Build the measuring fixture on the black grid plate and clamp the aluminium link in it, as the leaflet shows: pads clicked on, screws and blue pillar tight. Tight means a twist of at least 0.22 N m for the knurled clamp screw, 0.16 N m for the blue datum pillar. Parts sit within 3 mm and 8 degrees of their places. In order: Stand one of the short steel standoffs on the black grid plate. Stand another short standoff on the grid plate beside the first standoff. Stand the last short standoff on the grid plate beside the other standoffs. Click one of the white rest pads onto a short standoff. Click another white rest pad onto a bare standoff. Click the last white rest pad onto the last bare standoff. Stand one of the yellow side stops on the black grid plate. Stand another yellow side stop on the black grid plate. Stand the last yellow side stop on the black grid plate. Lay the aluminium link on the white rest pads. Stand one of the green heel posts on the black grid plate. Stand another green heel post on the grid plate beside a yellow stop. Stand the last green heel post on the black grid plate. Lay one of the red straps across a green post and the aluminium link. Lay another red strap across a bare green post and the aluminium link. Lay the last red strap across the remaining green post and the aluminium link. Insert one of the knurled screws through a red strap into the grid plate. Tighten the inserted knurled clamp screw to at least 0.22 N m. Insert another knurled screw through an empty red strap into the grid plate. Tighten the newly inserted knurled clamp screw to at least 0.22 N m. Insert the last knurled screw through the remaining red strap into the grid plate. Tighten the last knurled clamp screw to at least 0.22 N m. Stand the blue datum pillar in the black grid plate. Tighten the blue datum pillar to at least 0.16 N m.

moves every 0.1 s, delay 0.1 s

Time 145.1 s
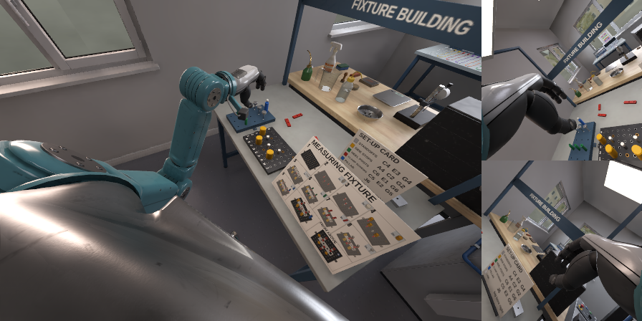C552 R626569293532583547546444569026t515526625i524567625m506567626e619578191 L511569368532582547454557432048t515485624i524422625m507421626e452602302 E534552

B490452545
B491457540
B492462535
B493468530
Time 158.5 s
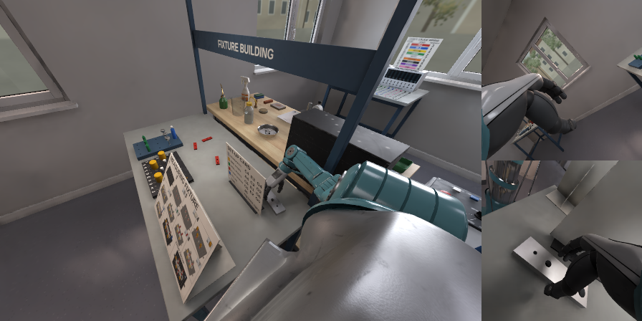C541 R538660374500600500410500456065t515506625i524587625m507587626e568594321 L368573255457583537562557446048t515485624i524422625m507421626e420605183 E452541

hold
R496506501
R492511501
R494512501
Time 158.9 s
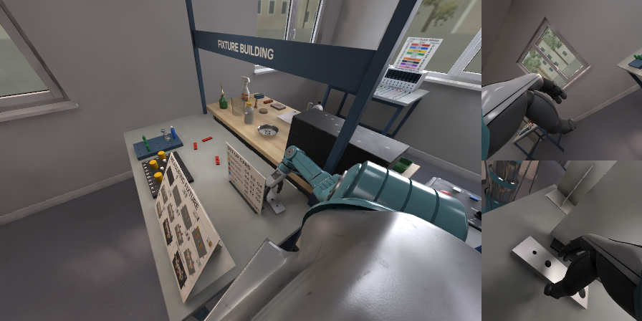C541 R537662374500600500410500456065t515506625i524587625m507587626e567594322 L368573255457582537562557446048t515485624i524422625m507421626e419605184 E452541

R498510500
R500506500 L500500500
hold
R500501501
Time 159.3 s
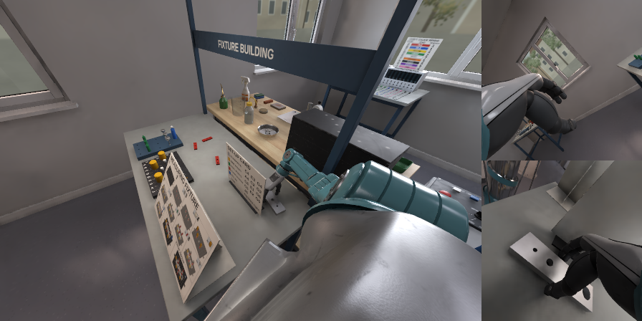C541 R536665374500600500410500456065t515506625i524587625m507587626e564595323 L368573255457582537562557446048t515485624i524422625m507421626e419605184 E452541

hold
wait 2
Rt500504500i500495500m500495500
hold
Rt500504500i500495500m500495500
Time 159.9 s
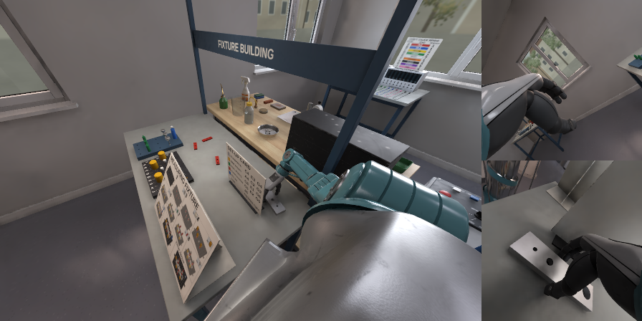C541 R536665374500600500410500456063t515507625i524585625m507586626e564594323 L368573255457583537562557446048t515485624i524422625m507421626e419605183 E452541

Rt500504500i500495500m500495500
Rt500504500i500495500m500495500
Rt500504500i500495500m500494500
Rt500504500i499500500m500498500
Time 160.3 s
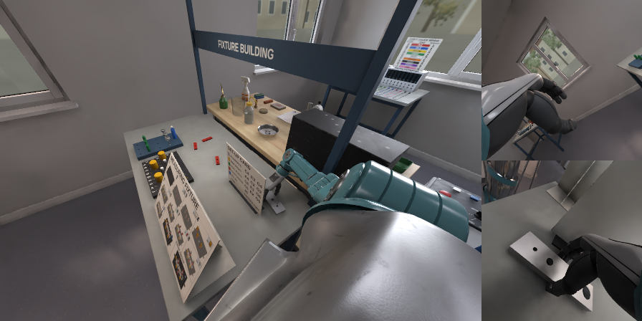C541 R536665374500600500410500456051t515513625i524578625m507579626e564594323 L368573255458583537562557446048t515485624i524422625m507421626e420605183 E452541

Rt500501500i500499500
Rt500509499i499495500m500495499
Rt501518497i499490499m499491497
Rt501524495i499488498m499488496
hold
R500494500t502524495i499486498m500486497
R499484501
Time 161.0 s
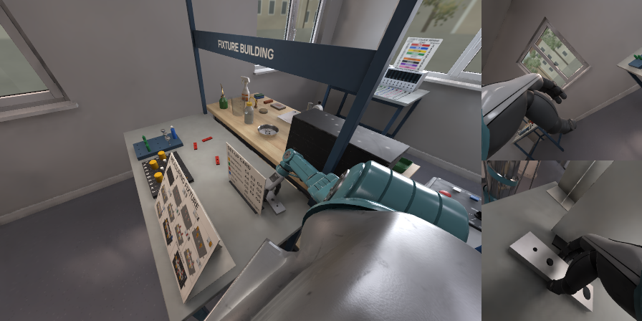C541 R536665374500600500410500456046t515515624i524576626m506577625e565595322 L368573255458583537562556446048t515485624i524422625m507421626e420605183 E452541

R496472506501501500500
R492463511502503500500
R487461518503504500500
R484464523504505500500
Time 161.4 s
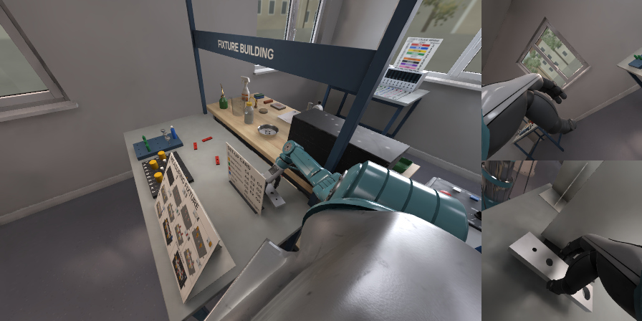C541 R533651379500600503409502460046t515515624i524576626m507576626e567593323 L368573255457582537562557446048t515485624i524422625m507421626e419605183 E452541

R482467526505506500500
R482468526505507500500
R482467526505507500500
R482467526505506500500
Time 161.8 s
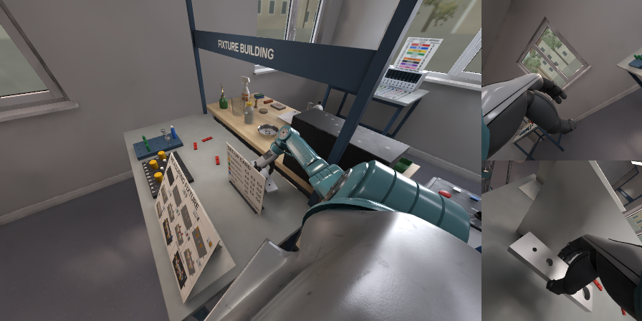C541 R525638390501600510405504469046t515515624i524576626m507576626e564589329 L368573255457583537562557446048t515485624i524422625m507421626e419605183 E452541

R481468525505506499500
R482468526505506499500
R482467526505506499500
R483465524505506500500
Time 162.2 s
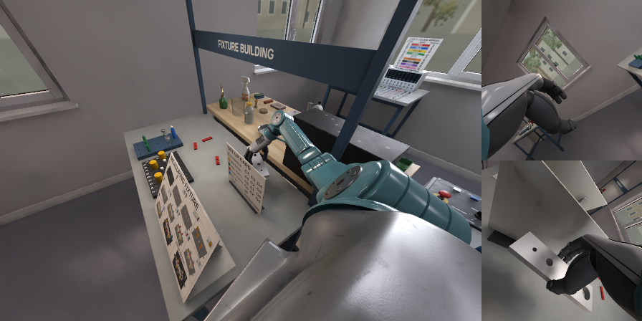C541 R518625401504599516403508478046t515515624i524576626m507576626e558583336 L368573255457583537562556446048t515485624i524422625m507421626e420605183 E452541

R484464522505505500500
R486462520505505499500
R487460519504505499500
R488458517504504499500
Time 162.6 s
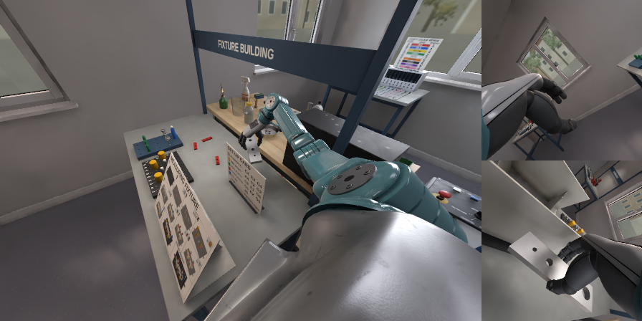C541 R511609410507597522402510486046t516515624i524576626m507576626e552575342 L368573255457583537562557446048t515485624i524422625m507421626e419605183 E452541

R488458516503504499500
R489459516503504499500
R489460515503504499500
R489462514503503499500
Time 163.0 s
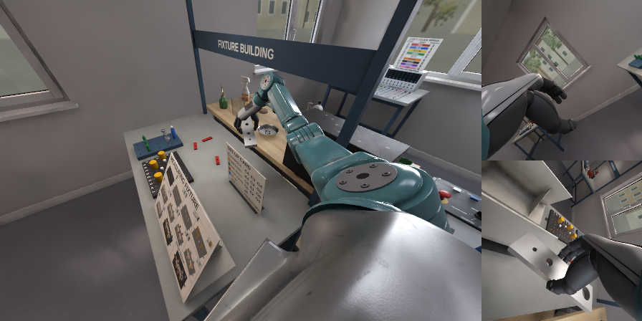C541 R507594417509596525401512491046t516515624i524576626m507576626e547567346 L368573255457582537562557446048t515485624i524422625m507421626e420605183 E452541

R492470511503502500500
R496484505
hold
R500499500500500500500
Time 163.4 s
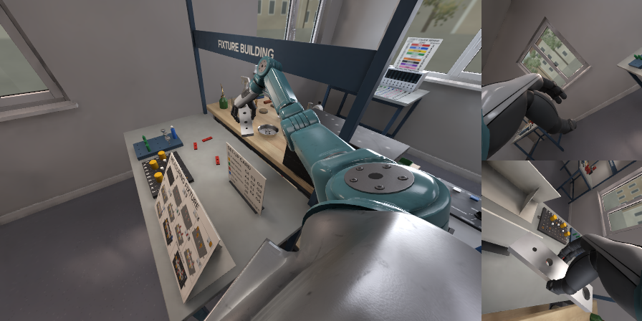C541 R505584420510596528401512494046t516515624i524576626m507576626e542558348 L368573255457583537562557446048t515485624i524422625m507421626e420605183 E452541

R500499500
hold
B501503498
B503509493
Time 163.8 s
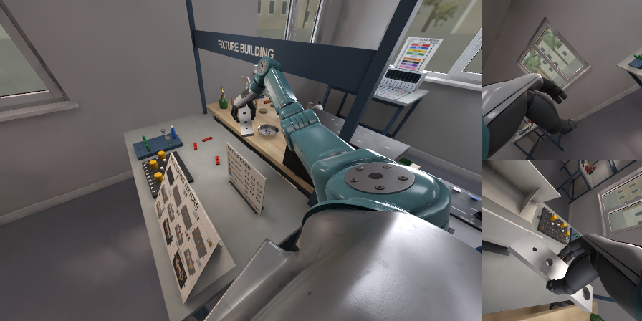C541 R505585420510596528401512494046t516515624i524576626m507576626e541558348 L368573255457583537562557445048t515485624i524422625m507421626e419605183 E452541

B505519486
B508529479
R498497497500500499500 B511538472
B514546466
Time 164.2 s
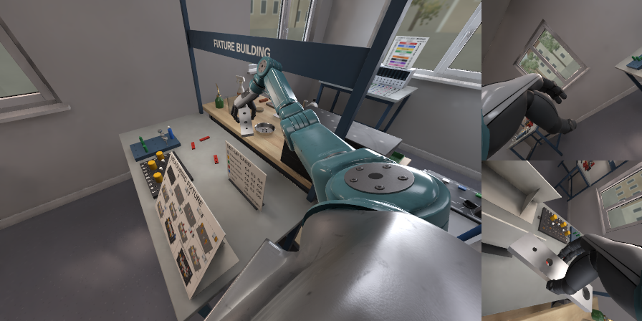C541 R505585420510596527401512494046t516515624i524576626m507576626e541558348 L368573255457582537562557446048t515485624i524422625m507421626e419605183 E452541

B517553462
Rt500525495i499487497 B518558458
B519561455
B520563453
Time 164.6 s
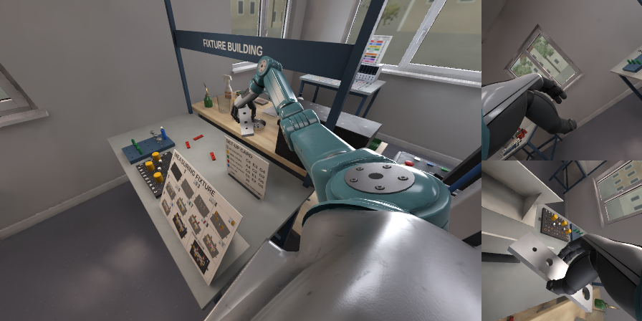C541 R505585420511596527401513494046t515515624i524576626m507576626e541558349 L368573255457583537562556446048t515485624i524422625m507421626e419605184 E452541

R500499500 B521563453
B520562453
B519560455
B518556459
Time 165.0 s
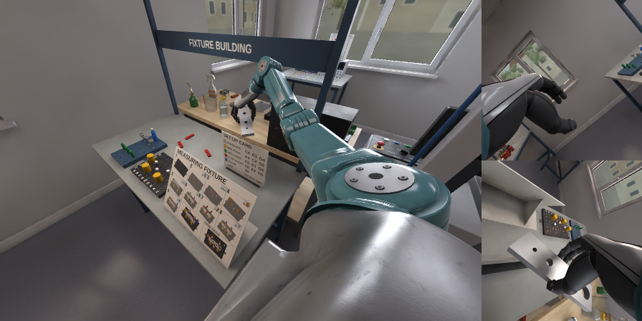C541 R505585420511596527401513494046t515515624i524576625m507576626e542558351 L368573255458583537562556446048t515485624i524422625m507421626e423605184 E452541

B516550463
B513543468
B510535474
B508526480
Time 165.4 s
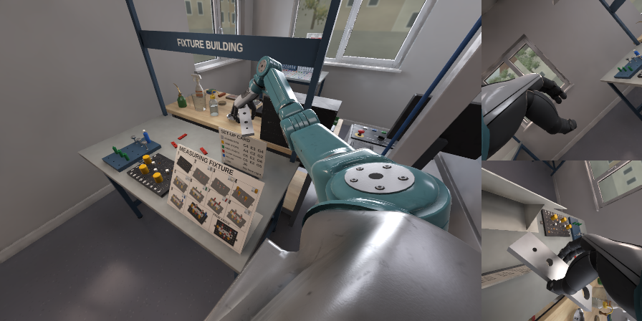C541 R505585420511596527401513494046t515515624i524576625m507576626e542558350 L368573255458583537562556445048t515485624i524422625m507421626e422605184 E452541

B505517487
hold
B502503497
B504505494
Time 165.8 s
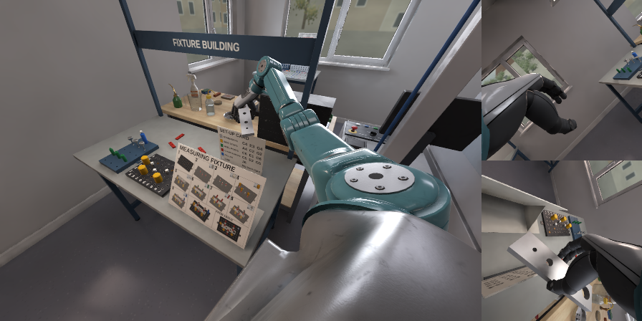C541 R505585420511596527401513494046t515515624i524576625m507576626e542558349 L368573255458583537562556446048t515485624i524422625m507421626e420605184 E452541

B508510488
Rt502525495m499487496 B512514483
B516519478
B519523474
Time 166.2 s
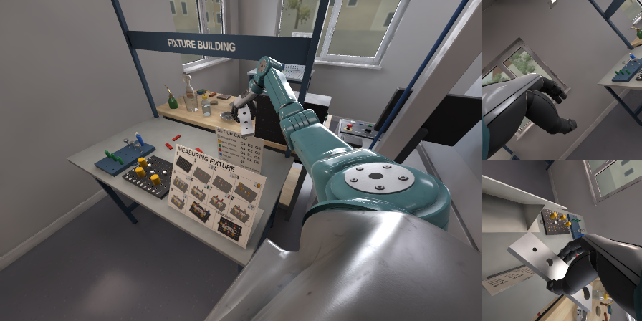C541 R505585420511596527401513494046t515515624i524576625m507576626e541558349 L368573255457582537562557446048t515485624i524422625m507421626e419605183 E452541

B522526469
B525529464
B528532460
B531536457
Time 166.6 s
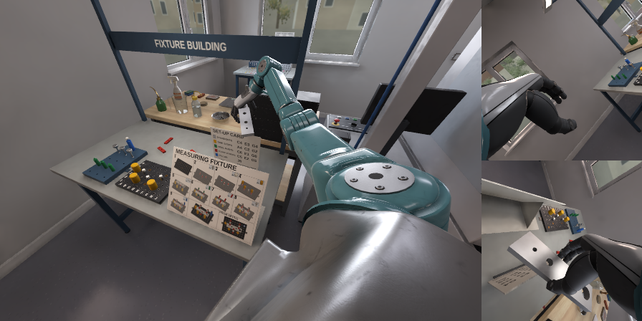C541 R505585420511596527401513494046t515515625i524576625m507576626e542558350 L368573255457583537562557446048t515485624i524422625m507421626e422605183 E452541

B534539453
B537541449
B539543446
B541546443
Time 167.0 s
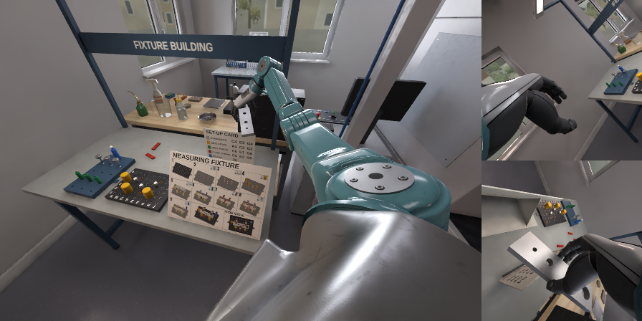C541 R505585420511596527401513494046t515515625i524576625m507576626e541558349 L368573255457583537562556446048t515485624i524422625m507421626e419605184 E452541

B543548440
B545550438
B547551436
B548552435
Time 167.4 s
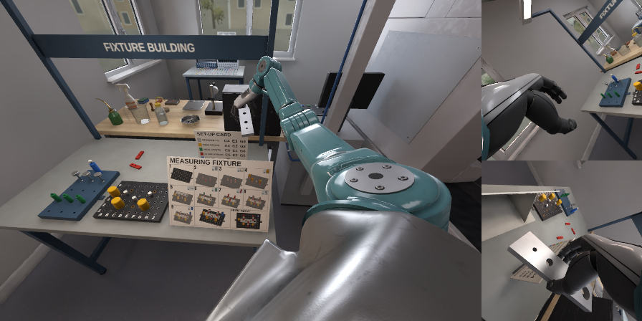C541 R505585420511596528401513494046t515515625i524576625m507576626e541558349 L368573255457583537562556446048t515485624i524422625m507421626e419605184 E452541

B549553434
B549554433
B549554432
B550554432
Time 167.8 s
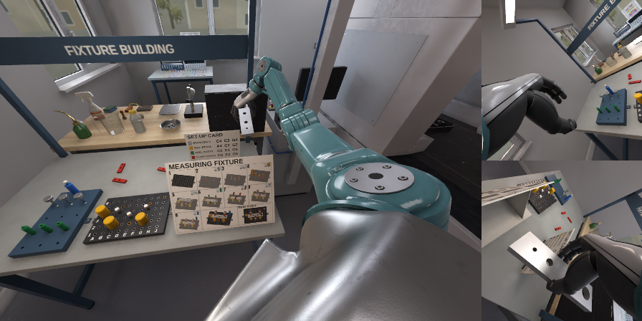C541 R505585420511596527401513494046t515515625i524576625m507576626e542558350 L368573255457583537562556446048t515485624i524422625m507421626e425605182 E452541

B550553433
B549553434
B547552435
B546551436
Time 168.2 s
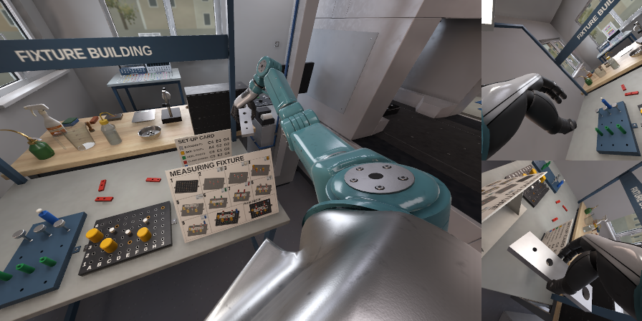C541 R505585420511596527401513494046t515515625i524576625m507576626e542558349 L368573255458583537562556445048t515485624i524422625m507421626e420605183 E452541

B545550438
B544548440
B542546443
B539544446
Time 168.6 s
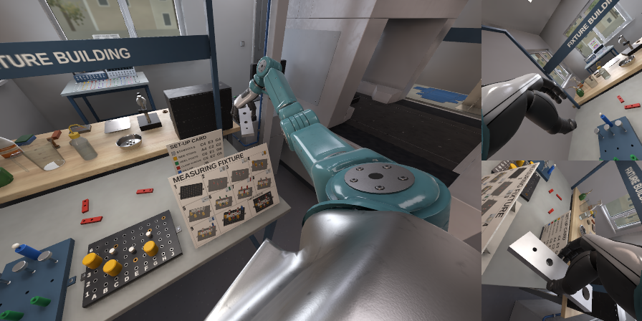C541 R505585420511596527401513494046t515515625i524576625m507576626e542558350 L368573255458583537562556446048t515485624i524422625m507421626e424605182 E452541

B536541449
B534538452
B532536456
B529533460
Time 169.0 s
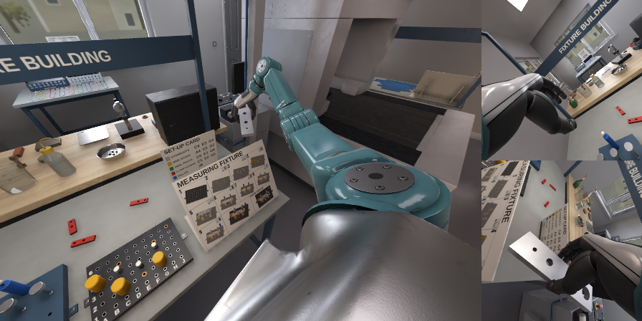C541 R505585420511596527401513494046t515515625i524576625m507576626e541558349 L368573255458583537562556445048t515485624i524422625m507421626e420605183 E452541

B525529464
B522525468
B519522473
B515518478
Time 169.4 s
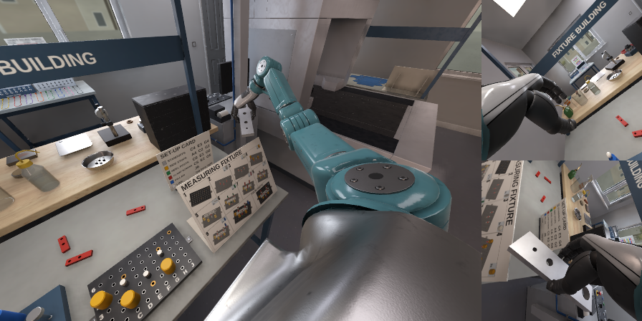C541 R505585420511596527401513494046t515515625i524576625m507576626e542558349 L368573255458583537562556445048t515485624i524422625m507421626e422605183 E452541

B511514483
B508510488
B505506493
hold
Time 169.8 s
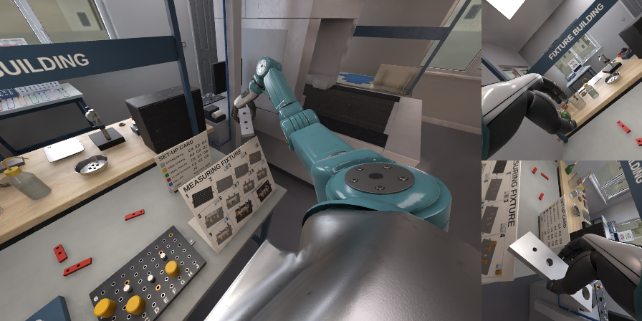C541 R505585420511596527401513494046t515515625i524576625m507576626e542558349 L368573255458583537562556446048t515485624i524422625m507421626e420605184 E452541

hold
hold
hold
hold
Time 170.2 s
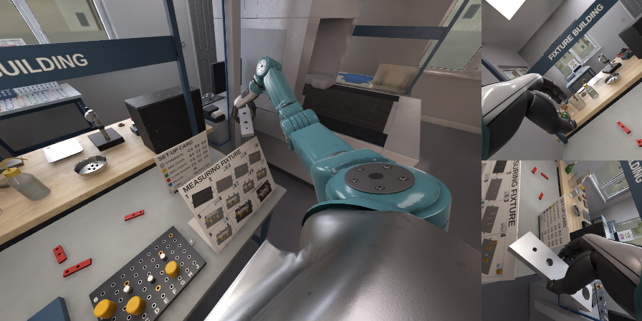C541 R505585420511596527401513494046t515515625i524576625m507576626e541558349 L368573255457582537562557446048t515485624i524422625m507421626e419605183 E452541

hold
E511503
E534507
E567513
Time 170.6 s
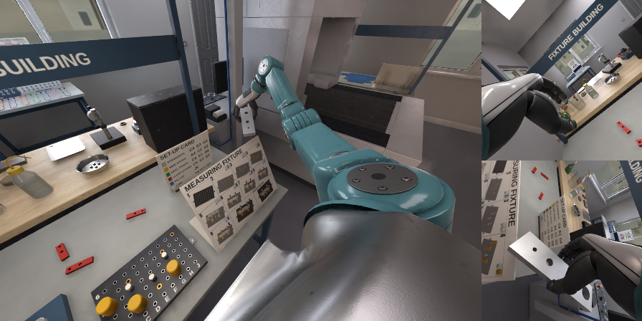C541 R509585420511596527401513496046t515515625i524576625m507576626e544558348 L368573258458583538561556444048t515485624i524422625m507421626e418605185 E453541

E599520
E624525
E639528
E641528
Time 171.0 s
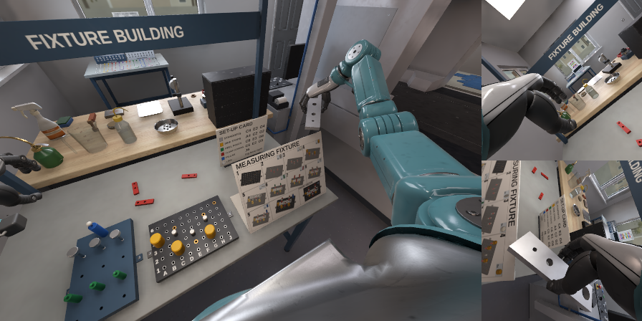C547 R602582393523596518412513545046t515515625i524576625m507576626e597556313 L400571320482583554526556422048t515485624i524422625m507421626e408603232 E482547

E630526
E607521
E574515
hold
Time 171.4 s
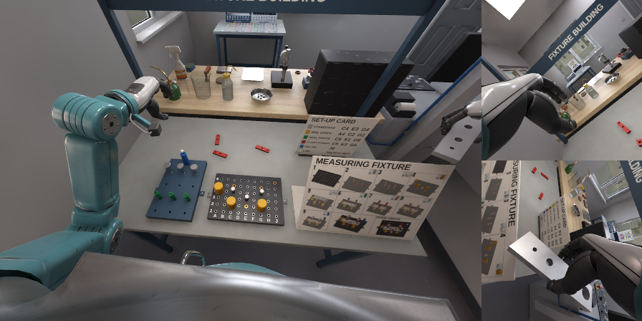C552 R665581332529596506441513580046t515515625i524576625m507576626e624554262 L451569358508583556488556418048t515485624i524422625m507421626e419601275 E509552

hold
hold
hold
hold
hold
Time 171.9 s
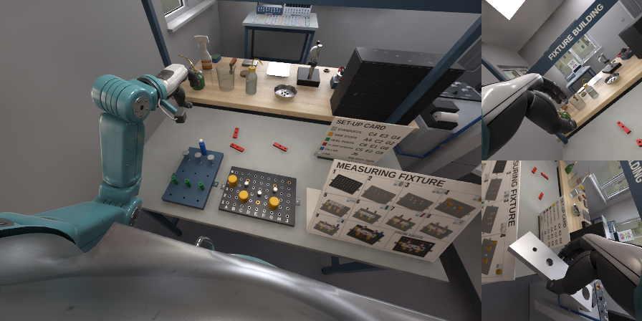C553 R673580316529596503449513585046t515515625i524576625m507576626e626554251 L463569362514583555480556420048t515485624i524422625m507421626e424601283 E514553

hold
R482499506500502501500
R463499512500504502500
R451500515500505502500
R449500516500506502500
